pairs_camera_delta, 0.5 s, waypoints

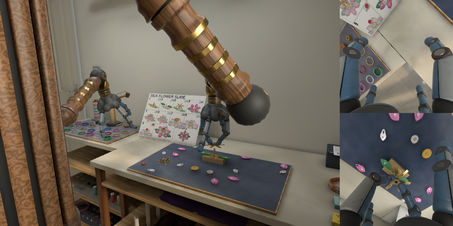R 203 130 1062, 4 98 21, -82 -9 57, 17, tips 0 -18 179, 135 0 167, 0 19 179, -126 0 172. L -297 57 1306, 22 85 48, 83 9 -55, 195, tips 0 110 179, 110 0 179, 0 -110 179, -110 0 179. Base. Camera 470, -4 -98 -21

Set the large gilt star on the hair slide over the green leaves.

R: position x=+0 y=+10 z=+2 rotation rx=-0.1 ry=-0.5 rz=-0.1 grip=-15 thumb thumb_x=+0 thumb_y=+3 thumb_z=-2 index index_x=+1 index_y=+0 index_z=+0 middle middle_x=+0 middle_y=-7 middle_z=-3 ring ring_x=+0 ring_y=+0 ring_z=+0 | L: position x=+0 y=+0 z=+0 | base forward=+0 left=+0 turn_left=+0.0
